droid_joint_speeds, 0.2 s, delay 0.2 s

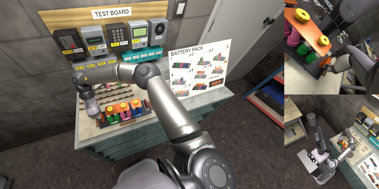R joints 105 5 64 69 146 93 59, 423 60 903, -1 -1 -100, -100 9 1, 14, tips 13 21 105, 12 58 105, 5 38 53, -8 36 47. Torso joints 719. Base. Head -25 52. Camera 119 -33 1384, 56 -26 -79, -42 -91 0

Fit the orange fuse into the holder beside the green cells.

[0.00, 0.00, 0.00, 0.00, 0.00, 0.00, 0.00, 1.00, 0.008, 0.080, -0.036, 0.014, -0.075, -0.035, 0.000, 0.000, 0.005, 0.000, -0.005, 0.005, 0.000, 0.000, 0.000, 0.00, 0.00, 0.00]
